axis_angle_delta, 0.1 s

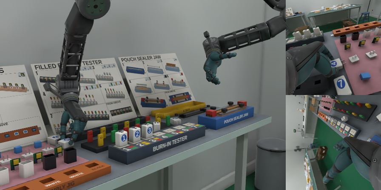R -13 -21 257, -84 54 2, 38 62 -68, 96, tips 15 -12 123, 21 106 124, 4 106 125, -13 107 122. L 368 427 25, 5 40 -91, 99 -11 0, 13, tips 15 -27 124, 15 -68 125, 7 -43 65, -10 -42 57. Base. Camera -470 1259 391, 53 -83 -18, -84 -54 0

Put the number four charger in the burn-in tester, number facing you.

right position: 0.0 0.0 0.0; thumb: 0.0 0.0 0.0; index: 0.0 0.0 0.0; middle: 0.0 0.0 0.0; ring: 0.0 0.0 0.0
left position: 0.0 0.0 3.2; gripper: 0.0; thumb: 0.5 -4.1 -2.0; index: 0.8 4.3 -2.2; middle: 0.0 0.0 -0.2; ring: 0.0 0.0 -0.1
base: 0.0 0.0 0.0
